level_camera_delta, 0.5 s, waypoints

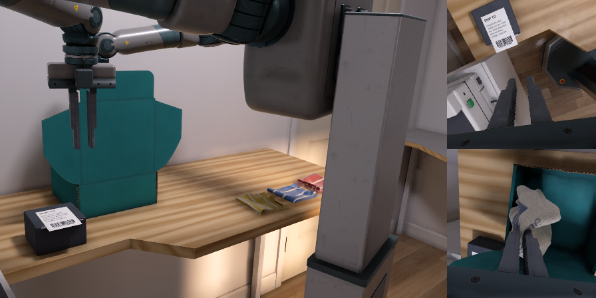R -389 323 1232, -19 97 -15, 77 24 59, 6. L -284 256 890, 0 100 0, 91 0 42, 18. Base. Camera 547, 2 27 96, 100 -6 0

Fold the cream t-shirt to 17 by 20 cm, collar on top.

R465409475499500501498 L500500500500499500499 B500500500
